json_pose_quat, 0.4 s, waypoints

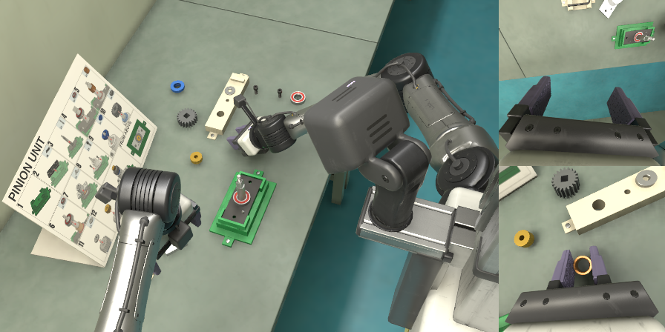R 589 -475 25, 72 -20 -67, -27 -96 0, 28. L 492 6 399, 4 -8 -100, -29 -96 6, 94. Base. Camera 156 364 1285, 25 -50 -83, -93 -35 -6
{"right": {"position": [0.589, -0.475, 0.025], "rotation": [0.055, 0.905, -0.126, 0.403], "gripper": 0.028}, "left": {"position": [0.492, 0.006, 0.399], "rotation": [0.035, 0.989, -0.144, 0.026], "gripper": 0.094}, "base": [0.000, 0.000, 0.000]}

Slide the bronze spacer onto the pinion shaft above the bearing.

{"right": {"position": [0.586, -0.469, 0.042], "gripper": 0.000}}
